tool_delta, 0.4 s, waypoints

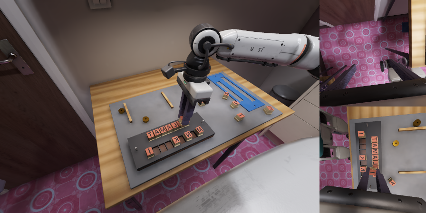R 86 368 285, -6 99 -9, -24 8 97, 23. L -418 323 34, 0 100 0, 90 0 43, 128. Base. Head -25 47. Camera 462, 0 73 68, 100 0 0

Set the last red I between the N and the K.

R518453508503502479477 L500500500 E501500
